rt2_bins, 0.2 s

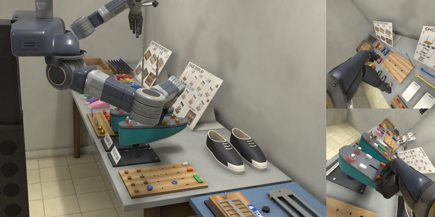R 458 -40 158, 0 11 -99, 2 99 11, 1, tips 18 34 107, 19 56 108, 6 43 69, -10 41 62, -22 39 56. L 539 559 429, -1 0 -100, -34 -94 0, 96, tips 15 12 123, 21 -106 124, 4 -106 125, -13 -107 122, -28 -104 102. Base. Camera -42 -1451 753, 33 88 -33, 94 -33 6

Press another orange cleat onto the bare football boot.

0 128 128 125 128 128 128 254 128 128 128 128 128 128 128 128 128 128 128 128 128 128 128 128 128 128 128 128 128 0 128 128 128 128 128 128 128 128 128 128 128 128 128 128 128 128 128 128
